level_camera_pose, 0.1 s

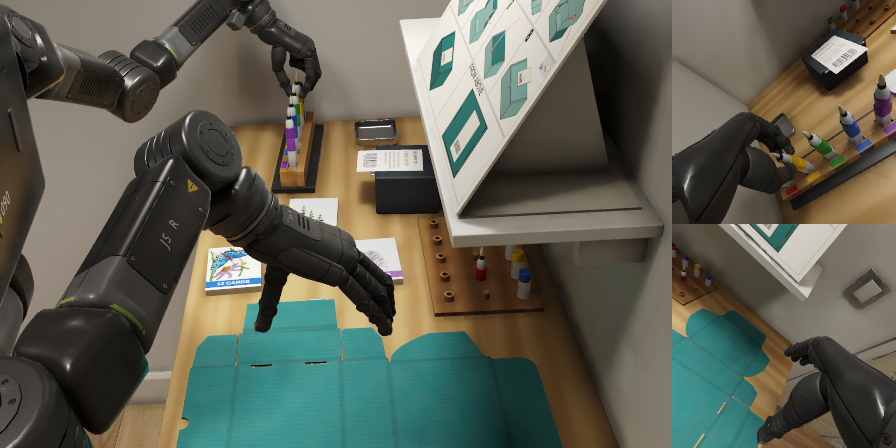R -40 545 682, 0 100 0, 100 0 9, 96, tips 15 -12 123, 21 106 124, 4 106 125, -13 107 122, -28 104 102. L -109 680 1545, -1 100 0, -100 -1 9, 9, tips 16 -35 124, 24 -60 125, 5 -58 124, -10 -42 56, -22 -42 51. Base. Camera 807, -3 54 84, 100 5 0
R490636420500600500600500509096t500500500i500500500m500500500r500500500l500500500 L473670636499600500400499509009t500500500i500500500m500500500r500500500l500500500 B500500500

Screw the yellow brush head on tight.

L473670636500600500403500526010t500501500i500499500m500499500r500501500
